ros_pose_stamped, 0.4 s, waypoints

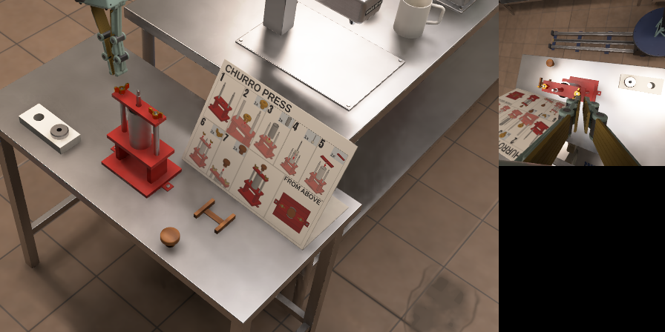R 692 -455 291, -11 -30 -95, -4 95 -30, 7. Camera -234 -1518 1514, 55 38 -75, 64 -77 8
pose: {position: {x: 0.6924, y: -0.4549, z: 0.2914}, orientation: {x: 0.009, y: -0.986, z: 0.153, w: 0.058}}
gripper: {position: 0.0068}

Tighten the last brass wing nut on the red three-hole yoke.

pose: {position: {x: 0.6936, y: -0.4539, z: 0.2904}, orientation: {x: 0.145, y: -0.987, z: 0.062, w: 0.033}}
gripper: {position: 0.0000}
